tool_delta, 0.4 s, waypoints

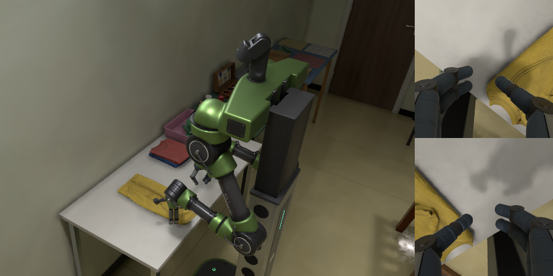R 62 1241 1472, -2 100 -1, 89 2 46, 31, tips 0 -24 145, 12 24 146, -12 23 147. L -63 1251 1224, -1 100 2, -19 -2 98, 31, tips 0 25 146, 12 -23 147, -12 -23 146. Base. Camera 1328, 4 55 83, 100 -8 0

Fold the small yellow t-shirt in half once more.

R425459529502500497499t500500500i500500500m500500500 L463521522498500493501t500500500i500499500m500500500 B500500500
